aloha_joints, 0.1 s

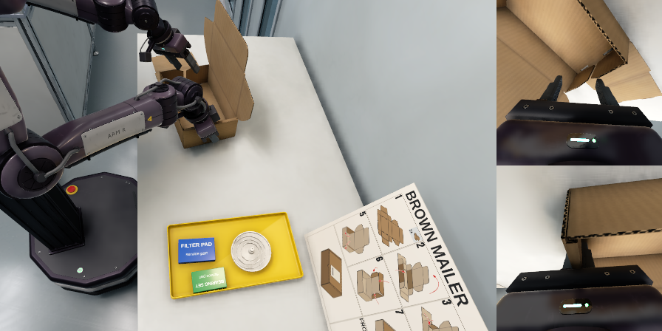R joints -3 17 -33 90 2 -58 33, 454 -118 872, 40 1 -92, -4 100 0, 9. L joints -17 7 -25 106 22 -57 45, 434 113 939, 50 -4 -86, -56 74 -36, 65. Torso joints 946. Base. Camera 242 -641 1589, 32 46 -83, 92 -35 16
[-0.299, 0.114, -0.440, 1.846, 0.392, -0.992, 0.780, 0.59, -0.050, 0.294, -0.581, 1.567, 0.032, -1.019, 0.576, 0.09, 0.946, 0.000, 0.000, 0.000]

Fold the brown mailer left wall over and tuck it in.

[-0.191, 0.183, -0.547, 1.754, 0.394, -1.048, 0.660, 0.59, -0.049, 0.302, -0.604, 1.549, 0.064, -0.983, 0.580, 0.06, 0.945, 0.000, 0.000, 0.000]
